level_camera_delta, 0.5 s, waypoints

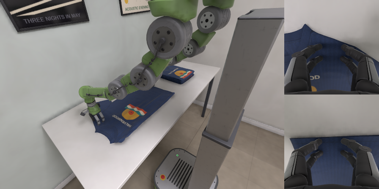R 16 674 1131, 0 100 0, 75 0 -66, 49, tips 19 -32 147, 18 33 147, -18 33 147, -18 -33 147. L -379 674 680, 0 100 0, -75 0 66, 49, tips 19 33 146, 18 -33 147, -18 -33 146, -18 33 146. Base. Camera 694, -5 57 82, 100 8 0

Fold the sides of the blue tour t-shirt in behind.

R501505499500500500477t500512497i500484496m500484496r500516496 L501505498500500500470t500484496i500522494m500522494r500478494 B500500500
